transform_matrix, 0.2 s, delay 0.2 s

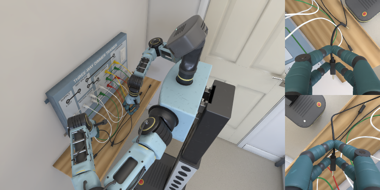R 315 -23 166, 6 18 -98, 69 70 17, 0, tips 19 -3 132, 19 8 132, -19 12 131, -19 -10 130. L 383 234 247, 13 -35 -93, -69 64 -34, 0, tips 18 4 132, 19 -7 132, -19 -11 131, -19 12 131. Base. Camera 2 545 1016, 26 -62 -74, -90 -43 5
right matrix: -0.718 0.694 0.063 0.315 0.691 0.699 0.183 -0.023 0.083 0.175 -0.981 0.166; gripper: 0.000; thumb: 0.019 -0.003 0.132; index: 0.019 0.008 0.132; middle: -0.019 0.012 0.131; ring: -0.019 -0.010 0.130
left matrix: -0.711 -0.690 0.135 0.383 -0.686 0.638 -0.350 0.234 0.156 -0.341 -0.927 0.247; gripper: 0.000; thumb: 0.018 0.004 0.132; index: 0.019 -0.007 0.132; middle: -0.019 -0.011 0.131; ring: -0.019 0.012 0.131
base: 0.000 0.000 0.000

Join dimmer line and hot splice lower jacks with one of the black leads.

right matrix: -0.905 0.422 0.051 0.362 0.420 0.869 0.261 0.005 0.066 0.257 -0.964 0.245; thumb: 0.019 0.013 0.124; index: 0.019 -0.016 0.120; middle: -0.019 -0.006 0.122; ring: -0.019 0.008 0.122
left matrix: -0.904 -0.415 0.105 0.416 -0.411 0.772 -0.484 0.166 0.120 -0.481 -0.868 0.300; thumb: 0.018 -0.011 0.123; index: 0.019 0.015 0.119; middle: -0.019 0.008 0.121; ring: -0.019 -0.007 0.122
